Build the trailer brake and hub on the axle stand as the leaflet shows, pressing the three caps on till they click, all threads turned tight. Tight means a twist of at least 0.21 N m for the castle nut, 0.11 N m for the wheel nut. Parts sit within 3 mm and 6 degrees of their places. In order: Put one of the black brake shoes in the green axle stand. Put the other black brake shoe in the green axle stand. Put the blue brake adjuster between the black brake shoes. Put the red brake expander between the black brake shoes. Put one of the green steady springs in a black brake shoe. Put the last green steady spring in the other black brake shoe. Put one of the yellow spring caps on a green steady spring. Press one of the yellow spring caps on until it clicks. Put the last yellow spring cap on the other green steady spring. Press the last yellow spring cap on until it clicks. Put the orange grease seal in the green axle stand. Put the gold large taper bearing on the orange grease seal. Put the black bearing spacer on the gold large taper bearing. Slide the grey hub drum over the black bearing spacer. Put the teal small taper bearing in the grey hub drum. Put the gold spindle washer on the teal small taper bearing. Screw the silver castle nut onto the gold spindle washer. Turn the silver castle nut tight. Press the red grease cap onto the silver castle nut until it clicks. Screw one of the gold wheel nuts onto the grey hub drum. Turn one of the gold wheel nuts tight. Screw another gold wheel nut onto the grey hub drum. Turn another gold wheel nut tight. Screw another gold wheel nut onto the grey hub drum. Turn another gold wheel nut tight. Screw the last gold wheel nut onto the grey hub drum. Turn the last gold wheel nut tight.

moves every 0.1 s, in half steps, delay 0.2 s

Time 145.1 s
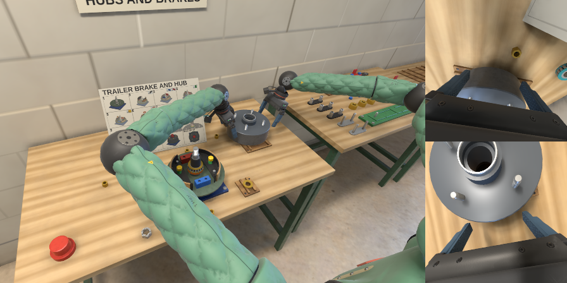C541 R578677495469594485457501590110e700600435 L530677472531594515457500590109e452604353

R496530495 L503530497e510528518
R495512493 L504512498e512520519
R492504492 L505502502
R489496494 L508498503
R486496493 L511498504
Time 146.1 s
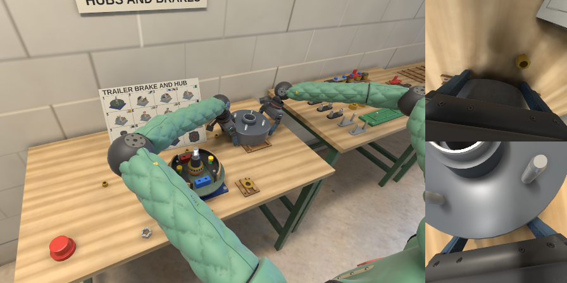C541 R576686494469594485457500590110e698603436 L532686473530594515457500590110e454608356

hold
R477490486 L523490508
R477482486 L523482508504500494500
R477466486e476498506 L523466508e513504514
R476448484 L522446506e514492512
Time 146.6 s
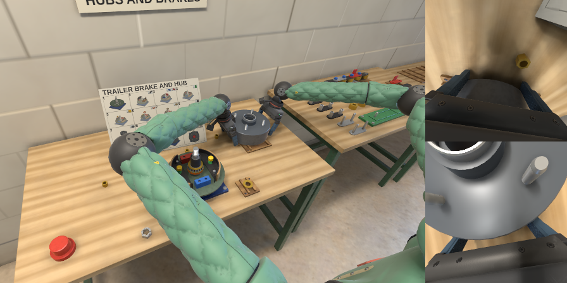C541 R576686494471595486457500590110e698602436 L532686473529595514457500590110e455607356

R473422479 L522422499
R472402471 L518402492
R460394456 L508396477
R448398444 L495400463e483482477
R436404436 L483406455e474484465
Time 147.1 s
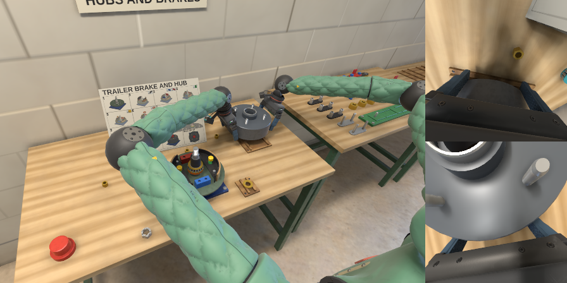C541 R575673492472595486457500590110e698595434 L530673471528595513457500590110e453600352

R431410432 L479412452e473486462
R430416428 L477416447e471488458
R431418425 L478418444
R429420422e453476503 L477418442
R428422420e451474502 L475422441
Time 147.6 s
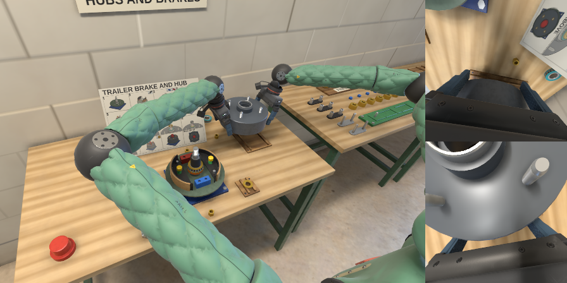C541 R563657478472595486457500590110e694585432 L519657456528595513457500590110e443592336

R425426417e447478503 L473426438
R425430417e447482503 L471432436
R425434417e445484504 L471436436
R425438417e442484503 L472440436
R423442413e441486504 L471440432
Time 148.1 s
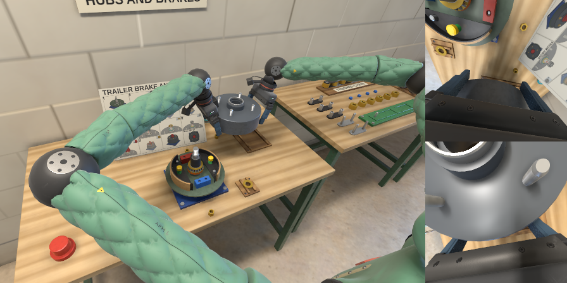C541 R549644460472595487457500590110e686575430 L505644439528595514457500590110e433590317

R425446412e440486502 L471446432
R425448411e437486501 L470448430
R423452411e435488502 L470454430
R423460411e434492502 L468460431
R422466409e431492501 L468466431
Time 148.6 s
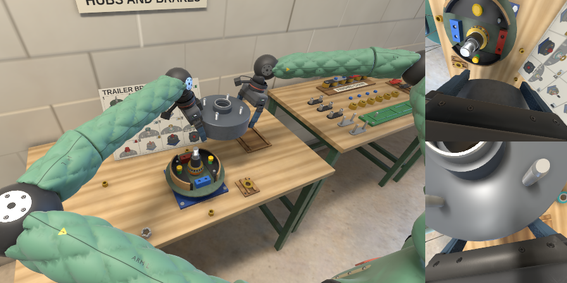C541 R534636441473595486456500590110e675567427 L490636420528595514456500590110e424592295

R425474411e428496500 L470476430
R425480412e428498500 L471482432505500491500
R425492412e425504502 L471494432
R430502419e427508503 L476504439
R445518439e440520508 L491520458
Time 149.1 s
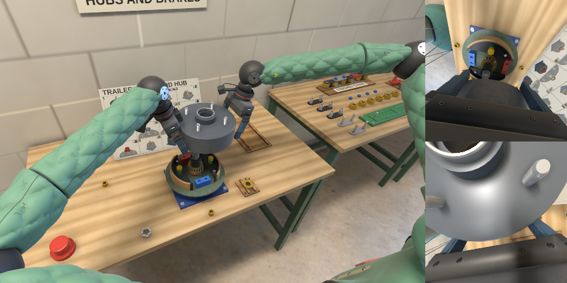C541 R519637422473595487456500590110e660561424 L475636400528595514456500590110e419599273

R463532459e454530515 L507534482
R477542477e466540521 L522544499
R483544486e470540522 L527544506
R483536486e474540520 L528536505
R480524485496500511500e475536517 L526526504
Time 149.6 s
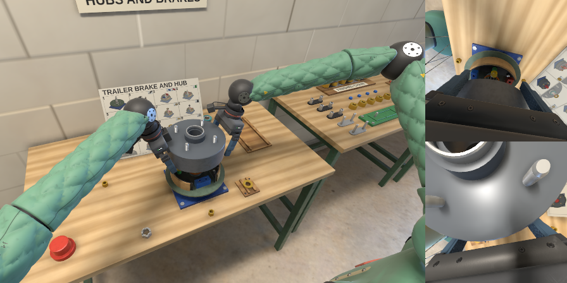C541 R514651415473595486456500590110e652564426 L470651393528595513456500590110e416606265

R479510483 L526514504
R480498485 L526504504
R482486484 L527490506
hold
hold
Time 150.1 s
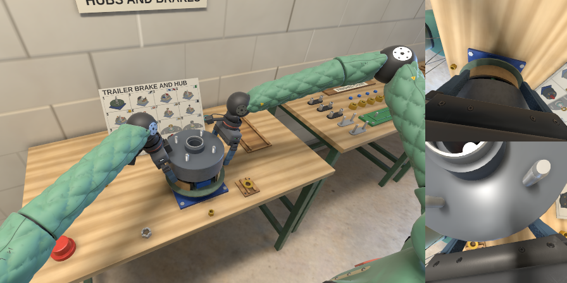C541 R514660415473595486456501590110e650567427 L470659393528595513456501590110e416609264

hold
hold
R481486486 L527488508
R484496487 L529500507
R486510487 L529514507
R483516486 L529520507
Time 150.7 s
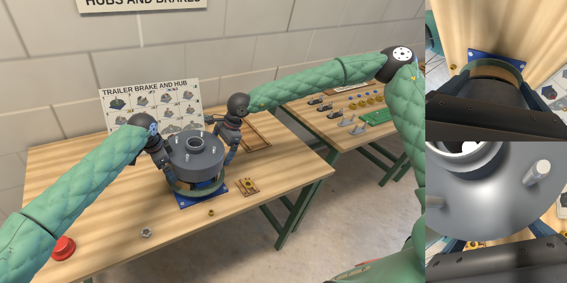C541 R514661415473595486456501590110e650568428 L470660393528595513456500590110e416610265

R483518486 L527520506
R481512486 L525514507e499504513
R481504486 L525506507e500502515
R480496485 L527496506
R481490486 L527492506
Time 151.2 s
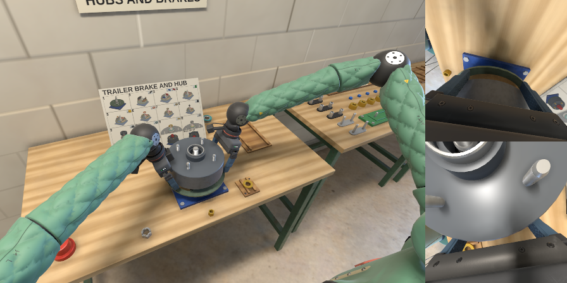C541 R514671415473595486456501590110e648572430 L470671393528595513456501590110e416612265

R481488486 L525490507
R481484486 L525486509
L525486509
hold
hold
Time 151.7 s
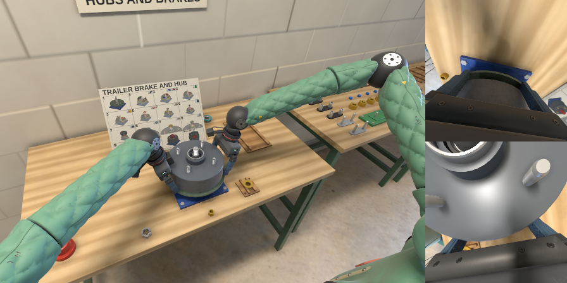C541 R514673415473595486456500590110e648573430 L471673393528595514456500590110e415613265

R484486487 L522488506
R487486490e493520509 L519488505
R490488491e495520509 L514490503
R495490493e498522510 L512492502
L509492501
R498492496 L508494499
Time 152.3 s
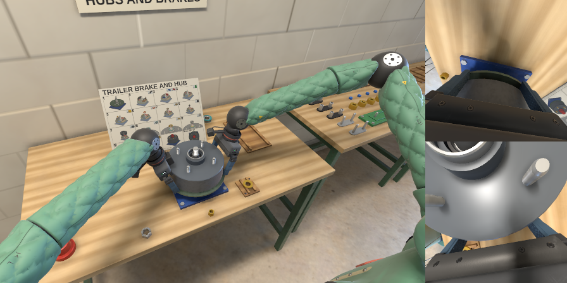C541 R514673415472595486456500590110e648573430 L471673393529595514456500590110e415613264

R500492496 L506494499
R501492497 L506496498
R502494499 L503496497
R504496500 L500496496
R510494502 L495494493
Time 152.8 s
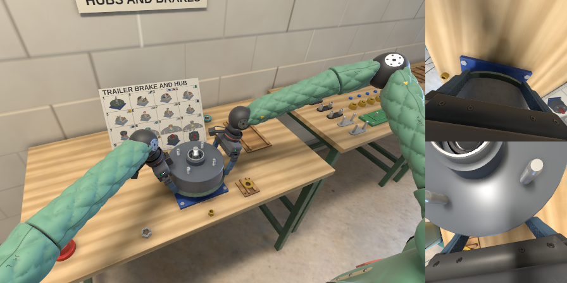C541 R515673415470594485456500590110e650574431 L470673393531594515456500590110e415614263

R512490503 L493488494
R510470502 L497468497
R505446502 L499444498
R503414501e507478491 L502410499e504474509
R502396504e507470486 L501394493498498501500e504468505
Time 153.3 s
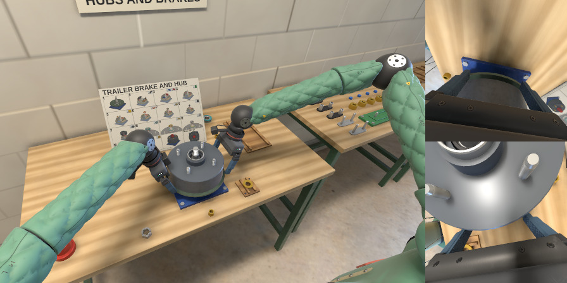C541 R517669415469594485456500590110e654572430 L469669392532593516456500590109e415614262

R496396532500508500500 L492422460496488506500
R491416565500518500460 L478474424492480512460
R486434589501524497460 L471516408489474516460
R483442601501526497460e476496495 L470536404488470518460
R483452603502528499479e470496496 L472544410487470516500
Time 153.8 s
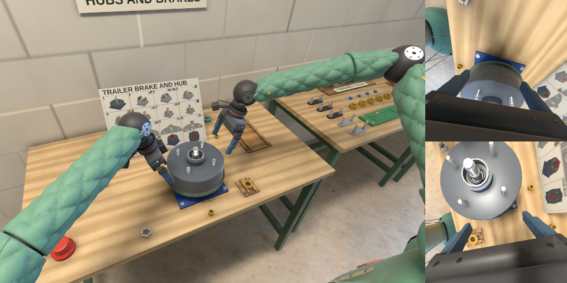C541 R515646425468594487464500593100e656565427 L465654381525596515447500585109e416614250

R486452608502530499500e464500498 L474548409486468517460
R486452608502530499500e458502498 L477550410485468515477
R486456608501530497500e449506498 L478554414484470513500
R483458607501532497500e443508498 L479556426486474513500
R483460612502532499500e436512499 L483554440487480510500
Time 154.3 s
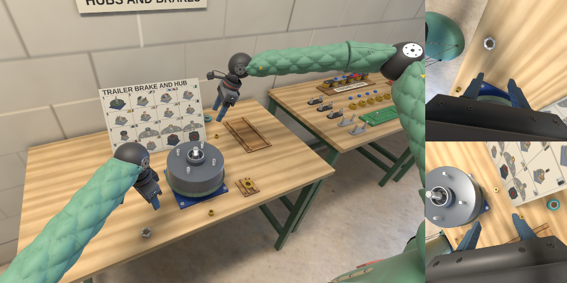C541 R510634453467594496489500599068e650563425 L458667357507599508425500566046e418624231

R485462611502532499500e432518499 L490542461492486506500
R485464611501532497500e423524498 L498528479495492504500
R486466608501530497500e415530500 L501510493
R485468613502528499500e407540501 L503502497498498501500
R485474611502526499500e397554499
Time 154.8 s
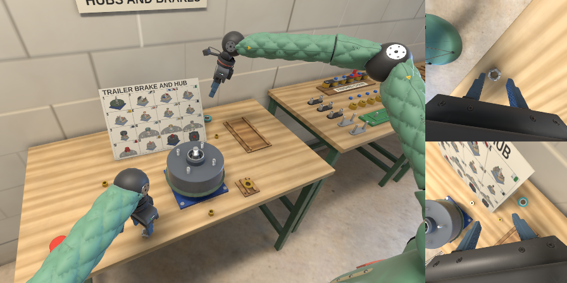C541 R505624483470595505518501598068e635565424 L454679346500600501417499555046e420628225

R484486609502524499500e385568497
R486520584502520499500e401574503 L502496499
R492560553502512499500e434572509
R500592526502506499500e464566518
R504606509e484560518
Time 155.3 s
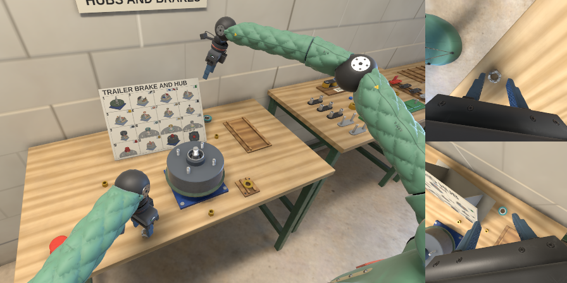C541 R501624509473596511538500593068e617578425 L454679346500600500416500555046e420628225

R504614500
R503614497
R502614495
R503608497
R504598498
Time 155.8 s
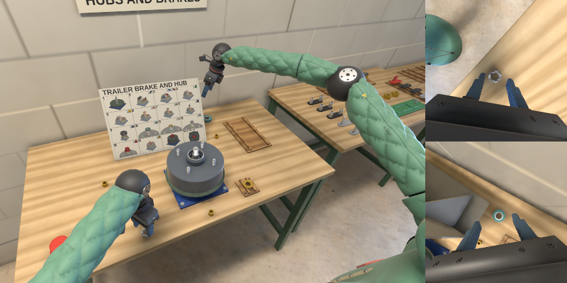C541 R501653511473596512539500592068e619589430 L454679346500600500416500555046e420629225

R504586498e475558508
R504560500e474546505
R504536498
R504516498
hold
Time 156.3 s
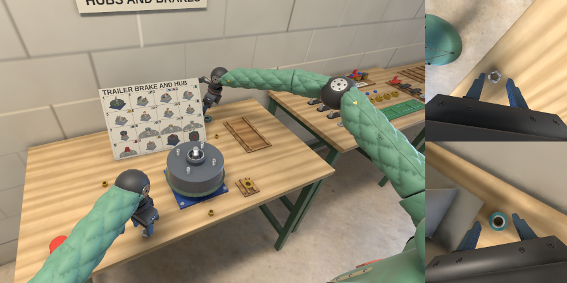C541 R501676511473596512539500592068e619597433 L454679346500600500416500555046e420628225

hold
R501498497
hold
hold
hold
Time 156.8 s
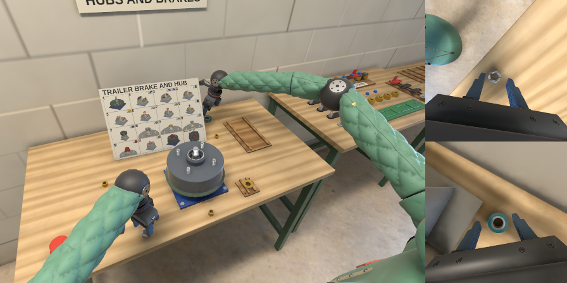C541 R501678511473596512539500592068e618598433 L454679346500600500416500555046e420628225

hold
R506496499 L504496500
R509496501 L507496501
hold
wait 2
R505510496
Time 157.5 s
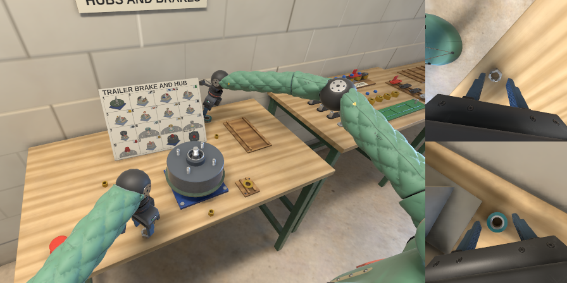C541 R502678511473596512539500592068e619598433 L455679347500600500416500555046e419628225

R509524496
R510528498
R506520498
R501508497
R501502497
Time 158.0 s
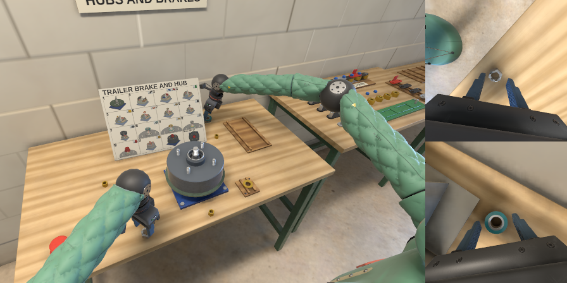C541 R503684511473596512539500592068e620600434 L455679347500600500416500555046e419628225

hold
R504496498500500500460
R504496498500500500460
R502496499500500500460
R502496499501500502460
